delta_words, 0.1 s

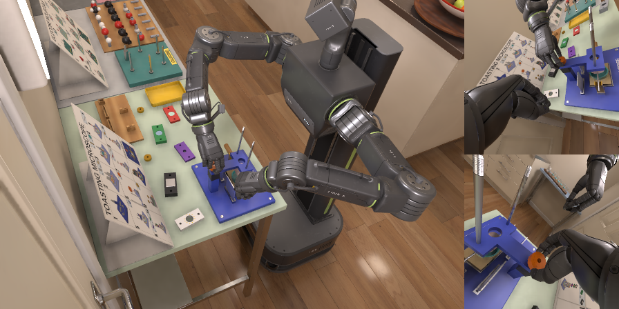R 4 901 718, -1 100 2, 48 2 -88, 27, tips 12 19 104, 20 59 105, 5 58 105, -9 34 54, -18 33 48. L 95 844 575, 0 100 0, 92 0 -39, 0, tips 12 -35 104, 20 -42 105, 5 -42 105, -8 -35 51, -18 -34 46. Base. Camera 1046, 5 76 64, 100 -6 0

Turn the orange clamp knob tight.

R right 1 tipnear 1 cw 33 close 15t503516496i499491498m499492497r500500498l501500498 L right 0t500496499i499503499m500501499r500500500l500500500 B500500500
